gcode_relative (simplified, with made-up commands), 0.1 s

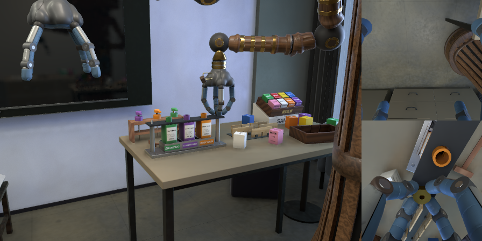R 442 -364 150, -1 0 -100, 52 -85 0, 24, tips 0 -21 179, 22 0 178, 0 23 179, -22 0 179. L 651 265 359, 0 0 -100, 13 -99 0, 195, tips 0 110 179, 110 0 179, 0 -110 179, -110 0 179. Base. Camera -4 834 418, 45 -86 -24, -89 -46 0

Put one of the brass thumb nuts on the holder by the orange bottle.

T1 G91 G1 X-0.4 Y0.0 Z-0.2 A0.0 B-0.2 C-10.3 S9.1
